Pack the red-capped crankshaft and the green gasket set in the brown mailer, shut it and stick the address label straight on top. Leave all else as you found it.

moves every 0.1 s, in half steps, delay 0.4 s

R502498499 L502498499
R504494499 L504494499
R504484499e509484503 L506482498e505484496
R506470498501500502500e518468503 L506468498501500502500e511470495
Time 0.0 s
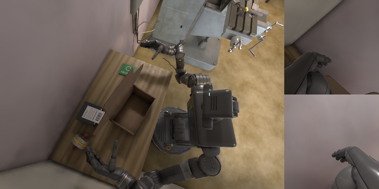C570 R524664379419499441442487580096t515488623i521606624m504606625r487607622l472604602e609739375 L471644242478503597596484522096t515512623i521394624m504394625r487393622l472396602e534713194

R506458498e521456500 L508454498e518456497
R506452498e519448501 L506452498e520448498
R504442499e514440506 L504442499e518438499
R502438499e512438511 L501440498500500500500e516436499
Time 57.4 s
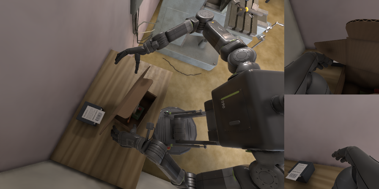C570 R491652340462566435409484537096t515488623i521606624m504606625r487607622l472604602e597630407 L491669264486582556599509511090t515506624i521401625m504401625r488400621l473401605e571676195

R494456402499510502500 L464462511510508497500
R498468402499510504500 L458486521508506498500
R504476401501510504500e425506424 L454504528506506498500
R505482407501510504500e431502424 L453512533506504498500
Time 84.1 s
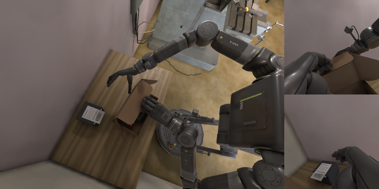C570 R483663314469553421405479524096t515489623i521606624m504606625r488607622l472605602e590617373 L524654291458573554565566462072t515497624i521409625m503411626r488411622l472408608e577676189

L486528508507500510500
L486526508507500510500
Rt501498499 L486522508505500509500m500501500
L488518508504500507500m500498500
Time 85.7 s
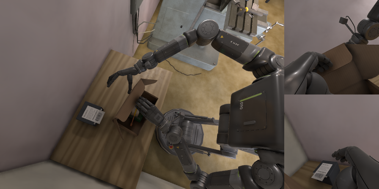C570 R484663314469553421405480523096t516493623i521606624m504606625r488607622l472605602e589617372 L517668295445556562550581471072t515497624i521409625m504410625r487409621l472408608e593686194

Rt499493498 L509478495498498494500e480490489
R501500504t499494498 L517458493495496489500r500501500e466480485
R500498513 L520440490493496485500r500499500e448470486
R499498525 L518428490490498482500r500497500e433462493
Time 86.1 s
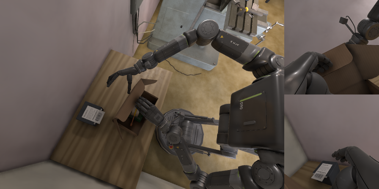C570 R483662314469553421405480524096t516492624i521606624m504606625r488607622l472605602e589617372 L517668295445556562550581471072t515497624i521409625m504410625r488410622l472408608e593686194

R504498541502500501500 L510422493487500479500e415454502
R510500555505502503500t500499500 L502416491487500477500r499498500e410446512
R521500563507502502500t500502501 L501422475493496475500r500499500e425448508
R532498566509502502500 L507434452498490473500e450456494
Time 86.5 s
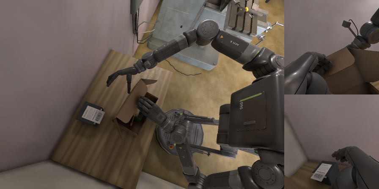C570 R483663315469553421405480524096t515489623i521606624m504606625r488607622l472605602e589616372 L519661294447561559555578470072t515497624i521409625m504410625r488412622l472408608e587683192

R542498565511504503500 L514450427503484470500
R547500559511504503500 L514462414507480469500
R543502546509504503500 L499478413509478468500
R539502532507502502500 L478492419511478466500
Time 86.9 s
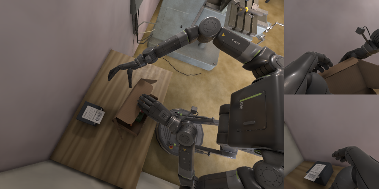C570 R484663325468555423405478524096t515486622i521606624m504606625r488607622l472605602e592614376 L520646291457573554567565465072t515497624i521409625m504410625r487410622l472408608e571673193

R532504517506502500500 L457504425511478466500
R530502510507502502500 L443512429511478466500
R528502504507502502500 L438516433509478466500
R531502505 L441516434509478468500
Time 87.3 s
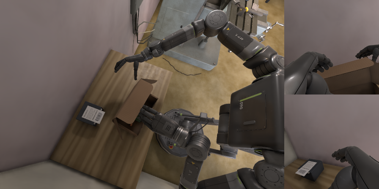C570 R493663337465560428407474525096t514487623i521606624m504606625r488607622l472605602e601613385 L522639275467578552583551477072t515497624i521409625m504410625r488409622l472408608e568668187

R531500505504502501500 L439516437509478468500
R537502504507502502500 L439526443509478468500
R543502498507502502500 L444546465507482475500
R551502495505502503500 L450568486505488482500
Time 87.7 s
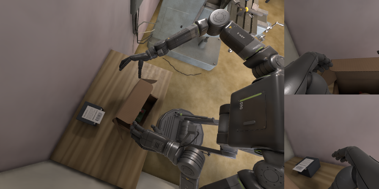C570 R499665340463563432407472525096t514487623i521606624m504606625r488607622l472605602e610617392 L511642260480581554596527496072t515497624i521409625m504410625r488409622l472408608e569665181

R552502493505502503500 L459582508503492489500
R550502493505500503500 L468582520
R541500492504500501500 L478570523501496498500
R531498493 L484554517
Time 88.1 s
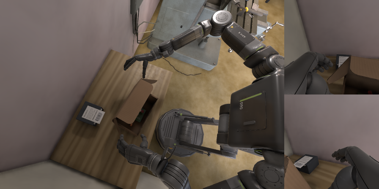C570 R506666340461565435408470525096t515487623i521606624m504606625r488607622l472605602e618623396 L499649250489581557599507510072t515497624i521409625m504410625r488409622l472408608e569665181

R517498495 L492526509
R508498498500500500500 L499510502500500500500
hold
L502496499
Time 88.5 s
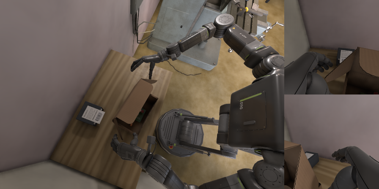C570 R515666339460567437409468525096t515487623i521606624m504606625r488607622l472605602e625627398 L493663253491581558599502512072t515497624i521409625m504410625r488409622l472408608e571669185

hold
R505500488 L509496503
R508502472500502500500 L523498508500498500500
R511504459 L533500513500496500500
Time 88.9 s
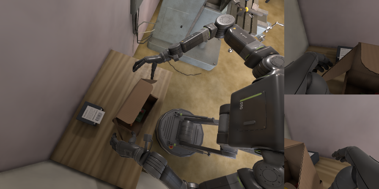C570 R517666339460567438409468525096t515487623i521606624m504606625r488607622l472605602e626628399 L492667255491581558599502513072t515497624i521409625m504410625r488409622l472408608e572671186

R508502456 L536502516e512508498
R503502455 L532502517
R499502454t501500500 L530502518
R496502453 L529500519i500501500
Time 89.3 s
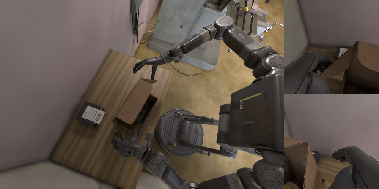C570 R517667336459567438409468526096t515487623i521606624m504606625r488607622l472605602e626630398 L494667256490581558599502514072t515497624i521409625m504410625r488409622l472408608e573671186

R493502454t502500500 L527500521
R489500455501502502500t502500500 L526500524i501502500
R485500458 L525500528
R494502464501500504500t502501500 L523504520499502502500i501503500
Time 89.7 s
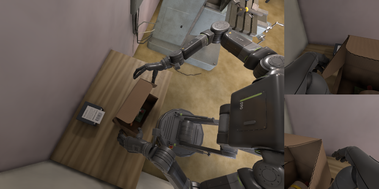C570 R518668327459567438409468526096t514488623i521606624m504606625r488607622l472605602e624635396 L500668259490581558599502515073t515497624i521408625m504410625r488409622l472408608e575673186

R506508477504500505500e495518491 L521510508498506507500
R520512482505500509500 L522516496497510509500
R525514484505500511500t502500500 L521518487497510509500i500501501
R525514486505496511500t501498499 L518520484497510509500
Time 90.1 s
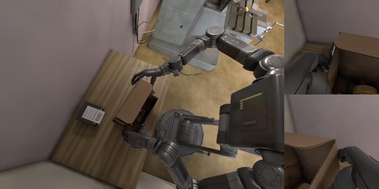C570 R515668319458567439409468526096t515487622i521606624m504606625r488607622l472605602e619640392 L505668264490581558599502515072t515497624i521409625m504410625r488409622l472408608e576675189

R524514491504492507500t501496498 L516524483495510510500
R523514493503488503500 L514524483495510510500
R520514496501486502500 L512520486495510510500
R515508500501488502500 L510512491
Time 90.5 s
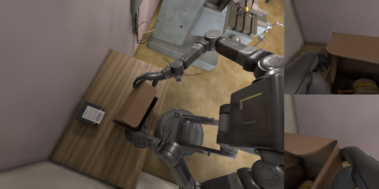C570 R518671315455566441411461525096t515487622i521606624m504606625r488607622l472605602e620646390 L509672263488582556599508509072t515497624i521410625m504410625r488409622l472408608e580676186

hold
L504500499
Rt500501500
Ri500498500
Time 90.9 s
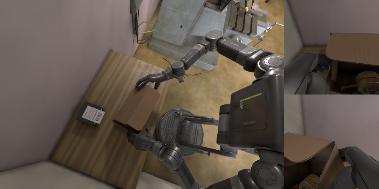C570 R522674314458566438410459516096t515484620i521606624m504606625r488607622l472605602e623647391 L511677260486583554599515502072t515497624i521410626m504410625r488409622l472408608e586676179

L501494498t500503500i501498499m500496500r500496500l500497499
L502480485502492499500t500509500i501491499m500491500r500491500l500493497
L502460472505484496500i501490499
Ri500496501 L506438465510480499500i500491500
Ri500494502 L507420467512482505500i500497500
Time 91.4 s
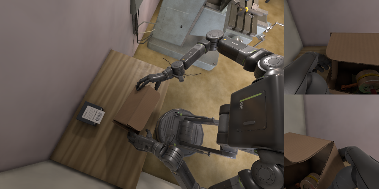C570 R522674314459566438410458515096t515484620i521605624m504606625r488607622l472605602e624646391 L511677260486583554599515502072t515497624i521410626m504410625r488409622l472408608e587676178

Ri500492503 L506412479508492519500i499501500
Rt500500501i500491503 L505408494505502532500e491484484
Ri500491503 L506412505503510539500e495484483
Ri500491502 L504416507503512539500
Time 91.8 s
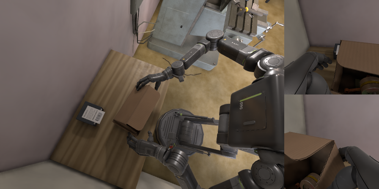C570 R522674314459566438410458515096t515484620i521606623m504606625r488607622l472605602e624646391 L512668254481580557598514513091t515506624i522398625m504401625r488401622l472401605e586676178

L506420513501514537500
Ri500492502 L507430523501514537500
L508450541503516537500
L510470560503516537500
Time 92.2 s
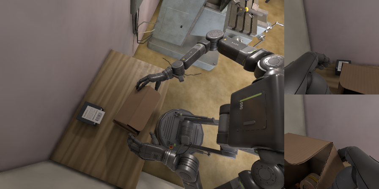C570 R522674314459566438410458515096t515484621i521602625m504606625r488607622l472605602e624646391 L512650253466573560593534512090t515506624i521400625m504401625r488401622l472401605e585673175

Ri499493501 L512488576501516537500
Rt500501500i499494501 L513500584500516535500
L512510582502516533500
L510516570502514527500
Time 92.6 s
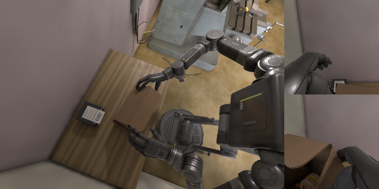C570 R522674314458566438410458515096t515483620i521600626m504606625r488607622l472605602e624647391 L512638260455562565583556503090t515506624i521400625m504401625r488401622l472401605e584672175

L506528546501510518500
Rt500502502 L504540526501506510500
R504500501499498498500t501503503 L500548508
R504502501499494498500t501504502 L501550502
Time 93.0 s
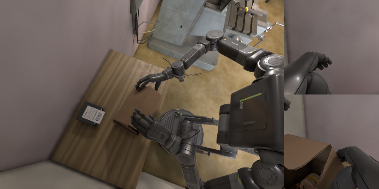C570 R522674314459566438410458515096t514484620i521599626m504606625r488607622l472605602e624647391 L514638276449550570567574495090t515506624i521400625m504401625r488401622l472401605e585679185

R507504502498488499500t501503501 L499550498
R507504504498484499500t501502501 L498550501
R508506506499482496500i499495501 L496550501
R508506506499480496500t500500501 L495548504
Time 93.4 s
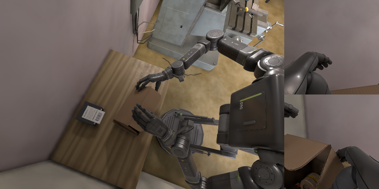C570 R523674314460566437410459514096t514486622i521599626m504606625r488607622l472605602e624646391 L514646281449547572562579493090t515506624i521400625m504401625r488401622l472401605e591684189

R509508503499478496500 L496544501
R509510503499478496500 L498540501
R509510503500478494500i500497501 L500534500
R507510504500482494500 L502528499
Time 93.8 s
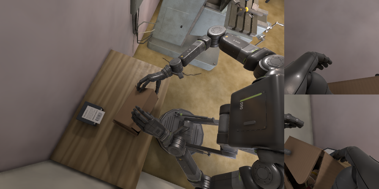C570 R524675315468566432408460505096t515488623i521597626m504606625r488607622l472605602e623641393 L514656281449547572562578493090t515506624i521400625m504401625r488401622l472401605e597686189

L500516500
Ri500496500 Lt499499500
Ri500497500
Ri500498500
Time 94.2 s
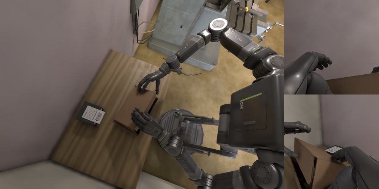C570 R526677316480566428408463491096t515488623i520598626m504606625r488607622l472605602e618631395 L514664281449547572562578493090t516506624i521400625m504401625r488401622l472401605e602688190

R502500499500498500500 Lt498498501
hold
Lt498497501
Ri500496501
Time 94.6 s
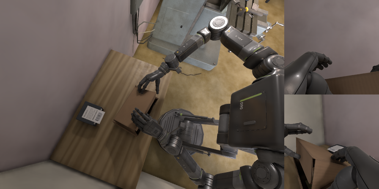C570 R527678316483566427407464489096t515488623i521598626m504606625r488607622l472605602e617628394 L514665281449547572562578493091t516507624i521400625m504401625r488401622l472401605e603688190

hold
Lt498497500
hold
R503502497500498500500i499495501 L499506498
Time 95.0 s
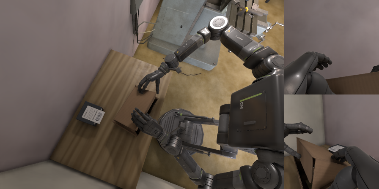C570 R527678316483566427408464488096t515488623i521599626m504606625r488607622l472605602e617628394 L514665281449547572562578493091t515506625i521400625m504401625r488401622l472401605e603688190

R505506494502494499500 L501516496500500500500
R508510493501492498500 L502524493
R508512493501492498500i500495501 L503526491
R510514491 L511520488
R510514491 L521508485
R513512488i501495501r499498501 L530494481
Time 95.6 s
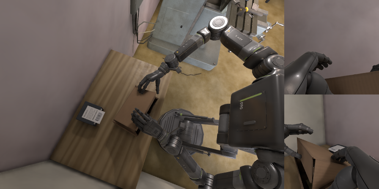C570 R527679316484566427408464487096t515488623i520599626m504606625r488607622l472605602e616627394 L514667281449547572562578493090t515506624i521400625m504401625r488401622l472401605e604688190

R518508484r499497501 L535486477500498500500
R526504475r499496501 L534476473500492500500t501500500
R535500469i500497501r500494502 L527466473500484500500t501501500
R542500465r500493502 L524462474501482502500e542508521
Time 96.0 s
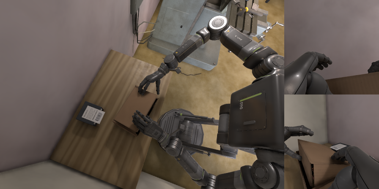C570 R529681315486567427408464484096t515488623i520598626m504607625r488609621l472605602e616627394 L516671279449547572562578493090t514506624i521400625m504401625r488401622l472401605e608689189

R544502464i500501500r500492503 L520462475500482500500t501501500
R535508471i500509498r500491503 L513470481500486500500t501501500
R525516478i500512497 L507478489
R515522487r500493502 L503488497
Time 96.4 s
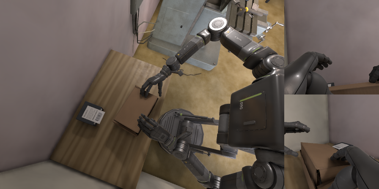C570 R533681312486567427408464484096t515488623i521594627m504607625r487611620l472605602e618630395 L522667274445547569563578496088t514504625i521400625m504401625r488401622l472401605e616689188

R510522491 L499492498
R506516492
R503512495i500501500 L500496500
Rr499497501 L500496500
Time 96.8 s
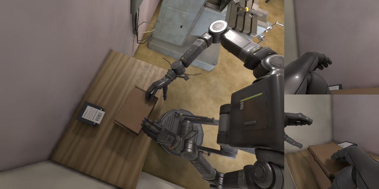C570 R540683306487567427408464484096t515488623i521601626m504606625r488607622l472605602e622635395 L525661270439547564563578502090t515506624i521400625m504401625r488401622l472401605e622690191

R501506498
R501504496r498496501
R501500496r497496501
R499482496 L498496499
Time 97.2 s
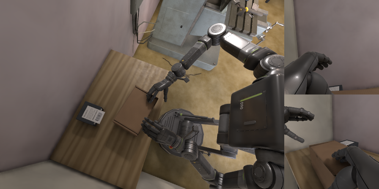C570 R541686305487567427408464484096t515488623i521605624m504606625r489606622l472605602e623639394 L525660270439547564562578502090t515506624i521400625m504401625r488401622l472401605e621690191

R499458498 L498492499
R499438498r499498500 L500490500
R500434500r501503499 L502490499
R500450500r501504499
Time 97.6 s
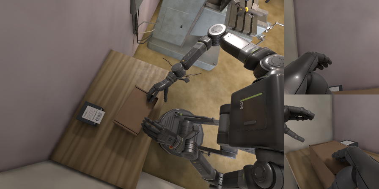C570 R541686305486567427408464484096t515488623i521604625m504606625r488607622l472605602e623639394 L525659270439547564562578502090t515506624i521400625m504401625r488401622l472401605e621690191

L499496498
hold
hold
hold
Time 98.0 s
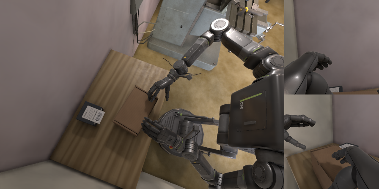C570 R541676304487567427408465484096t515488623i521604625m504606625r486603622l472605602e622631396 L525658270439547564562578502090t515506624i521400625m504401625r488401622l472401605e620690191

hold
hold
R498498499
hold
R498498499
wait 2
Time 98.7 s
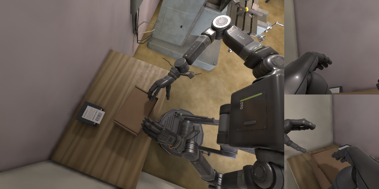C570 R541673305487567427408465484096t515488623i521604625m504606625r487606622l472605602e622628397 L525658270439547564562578502090t515506624i521400625m504401625r488401622l472401605e619690191

hold
Lm500501500
Lt500502500i498498500m500516498r500510500l500502501
Lt500504499i496496499m500544481r500537491l502523505
Lt500505499i495495499m501549462r501555468l506551493
Lt500504499i496496499m502538457r502547452l507558466
Lt500503499m502515470r502523454l504536451
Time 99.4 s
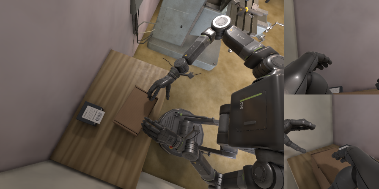C570 R541673304487567427408465484096t515488623i521604625m504606625r487606622l472605602e621628397 L525658270439547564562578502090t515506624i521400625m504401625r488401622l472401605e619690191

Lr501506477
Lm500501494
Lm500500496r500500498
Rt507504502i500505498m500501500 Lr500499496l501500498
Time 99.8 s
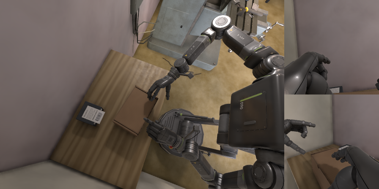C570 R541673304487567427408465484096t515488623i521604625m504606625r487606622l472605602e621628397 L525658270439547564562578502072t515511623i516395624m505452591r489455593l478450599e619690191

Rt537526501i501511495m500509499r500504499
Rt558557487i504527485m500522495r499514494l497504497 Lr500500498
Rt552583466i505535475m500539482r497525487l494509493
Rt513590452i505530477m500536479r496530481l491515487
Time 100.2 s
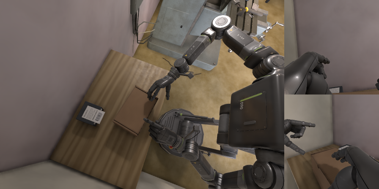C570 R541673304487567427408465484096t515488623i521604625m504606625r487606622l472605602e621628397 L525658270439547564562578502071t515512623i515394624m506457576r490460570l478461561e619690191

Rt485566461i503517483m500520487r497520487l491514486
Rt480532482i501504496m500508493r498510491l495505495
Rt488508497i499498502m500499500r499506494l498502498
Rt496492507i493475519m499478513r500493505l500498503
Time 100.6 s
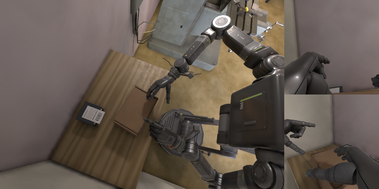C570 R541673304487567427408465484076t572537613i524627613m504628620r486620616l469608600e621628397 L525658270439547564562578502072t515512623i515394624m506456575r490460566l479461560e619690191

Rt492478512i490441528m500425515r502453519l502478513
Rt481465511i492420521m502400480r506409501l510436509
Rt469456500i497435508m502422458r507411462l515423479
Rt471463493i500464498m502464459r505446447l513443460
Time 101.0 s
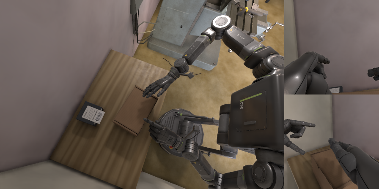C570 R541673304487567427408465484030t561600577i526640601m504650605r483641602l461620589e621628397 L525658270439547564562578502072t515512623i515394624m506456575r490460566l479461560e619690191

Rt480477493m501493483r502485462l508479462
Rt492491496i500496499m501498493l504498483
Rt496496498i500497499m501500494r500500496l501500493 Lt500498501i500501500
Ri501495499m500500495 L484504503496500499500t500489502i500506502
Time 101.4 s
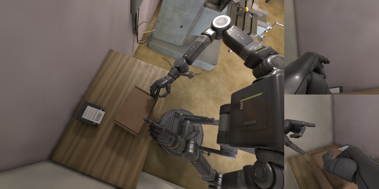C570 R541673304487567427408465484000t542569588i516565628m505550597r488555605l469559599e621628397 L525658270439547564562578502072t515512623i515394624m506456575r490460566l479461560e619690191

L462512505491504497500t500483502i500511502
L432524510483508493500t500486501i500515501
L407532511478510490500t500490499i500512500
Ri500499500 L390534510474510489500t500492499i500509499
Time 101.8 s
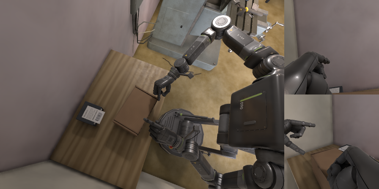C570 R541673304487567427408465484000t523546581i516552626m506544576r490540567l478539561e621628397 L525658270439547564562578502071t515512623i515395624m506456575r490460566l479461560e619690191

L383528508474510491500t500490500i500511500
L384516501476510497500t500493500i500505500
L386502495482508503500t500495500i500506500
L385486486486508508500t500496500i500505500m500500499
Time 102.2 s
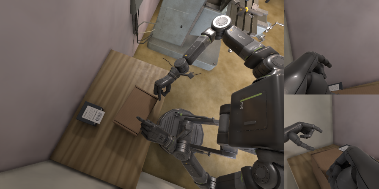C570 R541673304487567427408465484000t521544581i517549625m506544574r490541566l478538559e621628397 L514662272444556561565575491047t515495625i515410626m506456575r490460566l479461560e603686186

L389476483489506514500t501483497i501519497m500500497r500500497l500500498
L394490486489508514500t500499500i500503500m500500499r500500499l499500500
L402524500487512512500t500503500i500497500m500500501l500500501
L420560513483512507500r500500501l500500501
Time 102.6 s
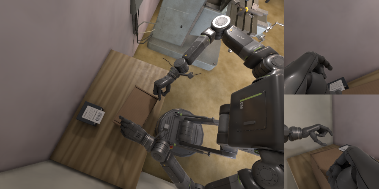C570 R541673304487567427408465484000t521544581i517547624m506544574r490541566l478538559e621628397 L490667272449567554567571476034t515486624i515418625m506456575r490460566l479461560e579674182

L443586527482512503500
L465602538480512497500
L475602537482512497500
L482586530484510496500
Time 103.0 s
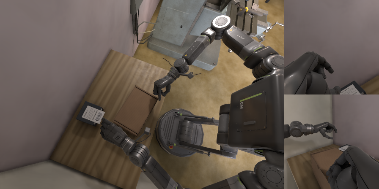C570 R541673304487567427408465484000t521544581i517547624m506544574r490541566l478538559e621628397 L468667270447567552559573466024t515481624i515426625m506456573r490460565l478461559e563659182

L486564523489506497500
L493534512493502498500
L500514506
hold
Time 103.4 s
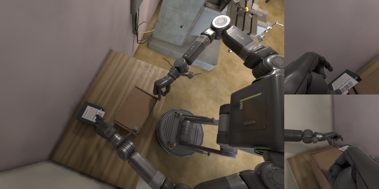C570 R541673304487567427408465484000t521544581i517547624m506544574r490541566l478538559e621628397 L459686276451573547556568452030t515485624i515422625m506456574r490460566l478461560e553651192

hold
hold
hold
hold
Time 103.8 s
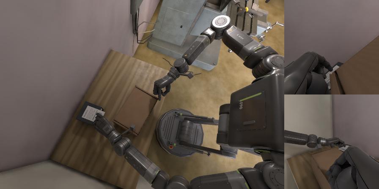C570 R541673304487567427408465484000t521544581i517547624m506544574r490541566l478538559e621628397 L456695279454576545555564447030t515485624i515422625m506456574r490460566l478461560e549649199

L504498499
hold
hold
L502496499
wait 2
